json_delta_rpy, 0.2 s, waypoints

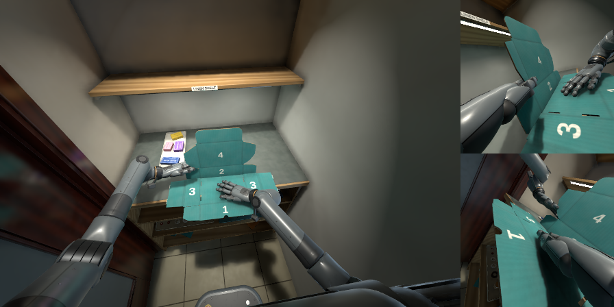R 512 -74 809, 19 27 -94, 63 71 33, 27, tips 58 103 74, 33 141 98, 6 153 102, -22 143 98. L 617 138 883, -10 -53 -84, -58 72 -38, 29, tips 57 -103 74, 34 -145 93, 6 -152 101, -22 -144 97. Base. Camera 129 -10 1524, 71 -9 -70, -13 -99 0

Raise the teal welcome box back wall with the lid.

{"right": {"position": {"x": -3.8, "y": -2.4, "z": -13.2}, "rotation": {"roll": -2.2, "pitch": 3.3, "yaw": 0.5}, "grip": 0.13, "thumb": {"thumb_x": -0.2, "thumb_y": 0.5, "thumb_z": 0.1}, "index": {"index_x": -0.7, "index_y": -3.0, "index_z": 3.3}, "middle": {"middle_x": 0.0, "middle_y": -9.9, "middle_z": 9.7}, "ring": {"ring_x": 0.8, "ring_y": -8.0, "ring_z": 8.4}}, "left": {"position": {"x": -25.2, "y": 3.1, "z": -3.9}, "rotation": {"roll": 1.1, "pitch": -1.6, "yaw": -5.8}, "grip": 0.31, "index": {"index_x": 0.0, "index_y": -0.8, "index_z": -1.7}, "middle": {"middle_x": 0.0, "middle_y": 0.5, "middle_z": 0.6}, "ring": {"ring_x": 0.0, "ring_y": 0.9, "ring_z": 0.5}}}
